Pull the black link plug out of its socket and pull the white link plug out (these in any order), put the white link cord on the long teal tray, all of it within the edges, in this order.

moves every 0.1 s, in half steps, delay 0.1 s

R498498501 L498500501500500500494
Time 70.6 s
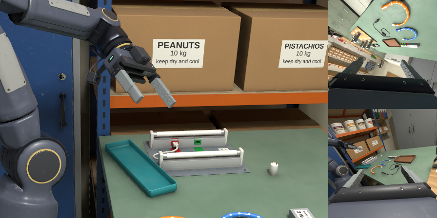C521 R488601355553507584581525447110e402546328 L501585480557550435557534575110e415533466

L503508512507504503500
L506520529516510507487
L511530542524516509500
L514534550528518511493
L513536553531518512500
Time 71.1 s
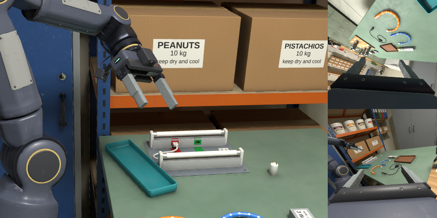C521 R488601355553507584581525447110e402546328 L503590486549561437561527574091e420531470

L513536553532518511494
L512534551532520511500
L512534551531520512493
L512534551532518514500
L510532552532518514494
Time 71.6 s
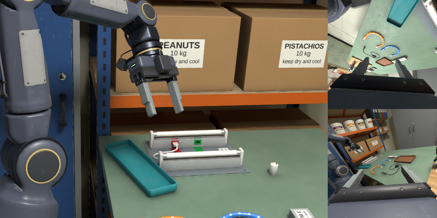C521 R488601355553507584581525447110e402546328 L507600500531582451572513568077e432530478

L509530550531518512500
R498500501 L511530549531518512493
L512530551532520511500
L510530552532520511494
L510528552532518511500
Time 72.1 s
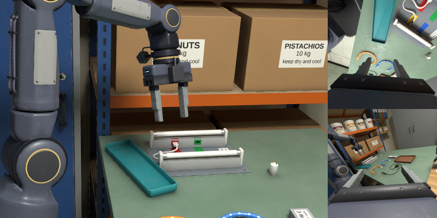C521 R488601355553507584581525447110e402546328 L511609514514595474583503556058e442531484

L513528553532518511493
L513528553531520512500
L512528556532520514493
L512528556531518512500
L514528555532518511493
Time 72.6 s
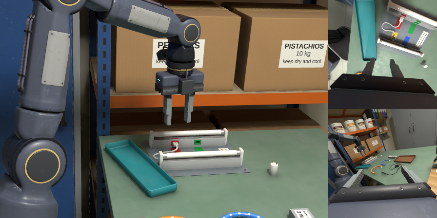C521 R488601355553507584581525447110e402546328 L515616527502600498591499542044e450533490

L514530555532520511500
L515534556532520511496
L513542553528518511500
L511548545521514508500
L506556534515508505500
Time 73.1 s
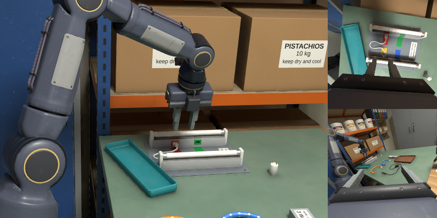C521 R488601355553507584581525447110e402546328 L520625542494596527597499525033e459536494

L500560519508504502500
L498558508
L498546504499500498500
L497530502
L497512502
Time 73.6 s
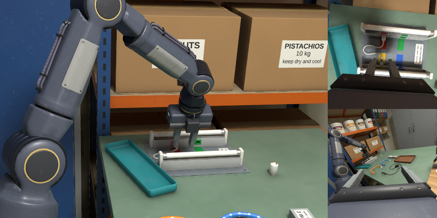C521 R488601355553507584581525447110e402546328 L521641547493594533598500520033e468540498

L497502499
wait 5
L497498499
hold
hold
hold
L497508499
L498520497
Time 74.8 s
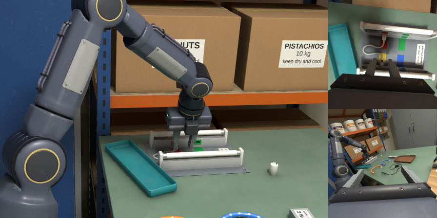C521 R488601355553507584581525447110e402546328 L521642547493594533598500520033e468541498

L498526497
L499526498500502500500
L499524498
L499520498
L499510498
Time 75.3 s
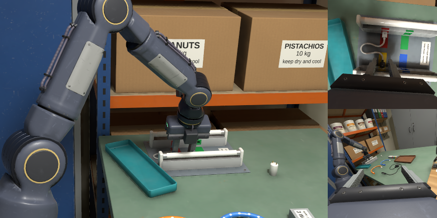C521 R488601355553507584581525447110e402546328 L521649546493594533598500520033e472543500

L497502499
hold
L498498501500500500467
hold
hold
hold
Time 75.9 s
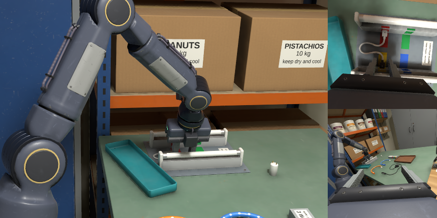C521 R488601355553507584581525447110e402546328 L521650546493594533598500520033e472543500

hold
hold
hold
L496498505
L494498513
L492498519
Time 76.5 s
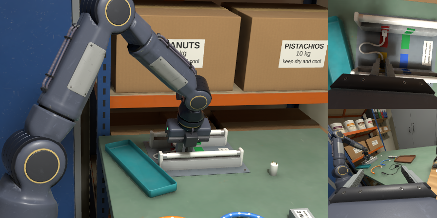C521 R488601355553507584581525447110e402546328 L521650546493594533598500519014e472543500

L493500523
L492504521
L495508508502500499518
L498506501
hold
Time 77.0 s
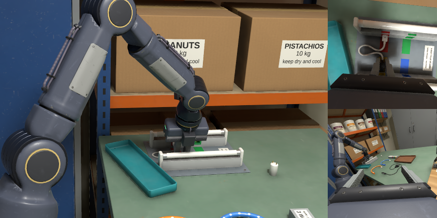C521 R488601355553507584581525447110e402546328 L520652550493594534598500520014e473544501

hold
L498498501500500500500
hold
hold
hold
L498478501
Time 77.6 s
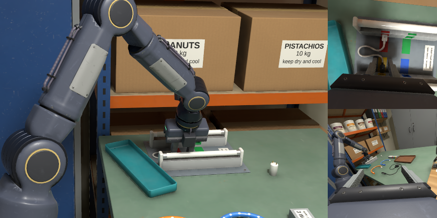C521 R488601355553507584581525447110e402546328 L520652550493594534598500520032e473544501

L499460505503500501500
L494458525507500503500
L488470547508500502500e492500507
L487486557508500502500e498506513
L486502550508500502500
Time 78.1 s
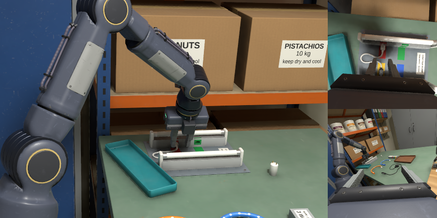C521 R488601355553507584581525447110e402546328 L519644557492592538598500520032e471543501

L489516537
L492524526503500501500
L493528516
L496526509
L496514505
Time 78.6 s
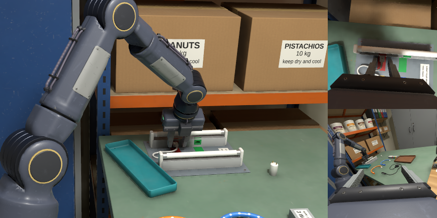C521 R488601355553507584581525447110e402546328 L517650565491591541598501520032e474546504

L497504502
hold
hold
L499498498502500499468
hold
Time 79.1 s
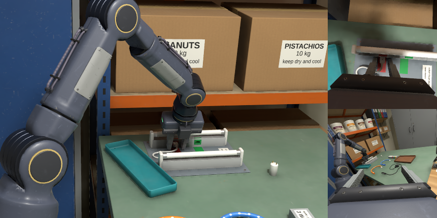C521 R488601355553507584581525447110e402546328 L517651565491591541598501520032e475547505

hold
hold
hold
hold
hold
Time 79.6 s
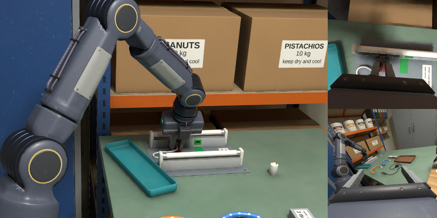C521 R488601355553507584581525447110e402546328 L517651565491590542598500520014e475547505

L501498495
L502498487
L504498479499500498500
L503498475
L502496480
L500498496
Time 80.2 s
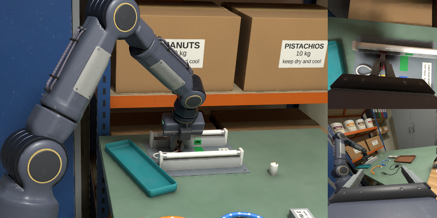C521 R488601355553507584581525447110e402546328 L518651562492591542598500520014e475546504

hold
hold
L497498499
hold
hold
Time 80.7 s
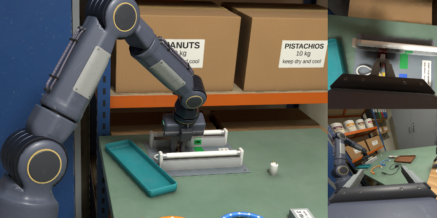C521 R488601355553507584581525447110e402546328 L518651561492591541598500520014e475546503

hold
hold
hold
hold
L497474502
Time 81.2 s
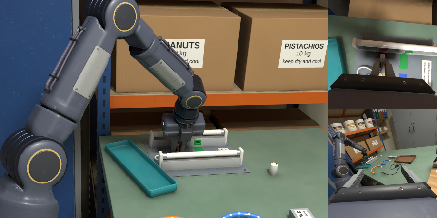C521 R488601355553507584581525447110e402546328 L518651561492591541598500520014e475546503

L496448505
L494428506
L490424506
L479414508501500497500
L465412507501500495500
